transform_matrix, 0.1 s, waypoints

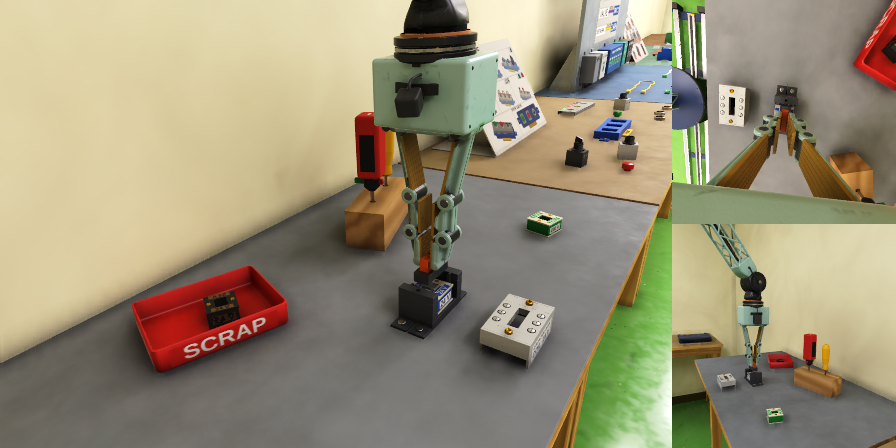R 847 169 97, -1 0 -100, 100 1 -1, 11. Base. Camera 576 678 393, 59 -70 -41, -78 -63 -6
matrix: -0.005 1.000 -0.006 0.847 1.000 0.005 -0.001 0.169 -0.001 -0.006 -1.000 0.097; gripper: 0.011
base: 0.000 0.000 0.000

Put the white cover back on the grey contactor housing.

matrix: -0.004 1.000 -0.002 0.847 1.000 0.004 0.001 0.169 0.001 -0.002 -1.000 0.097; gripper: 0.000
